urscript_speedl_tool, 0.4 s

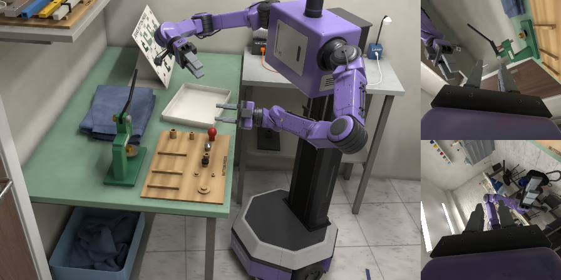R -21 676 1363, 57 28 -77, 9 91 40, 34. L 54 829 1341, -99 -3 11, -9 76 -65, 36. Base. Camera 1027, 2 58 82, 100 -3 0

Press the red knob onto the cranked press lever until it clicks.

speedl(in_tool([-0.003, 0.015, 0.001, -0.06, 0.04, -0.09]), a=5) # right
rq_move(115) # right
speedl(in_tool([0.000, 0.000, 0.000, 0.00, 0.00, 0.00]), a=5) # left
rq_move(157) # left
set_base([0.000, 0.000, 0.000])
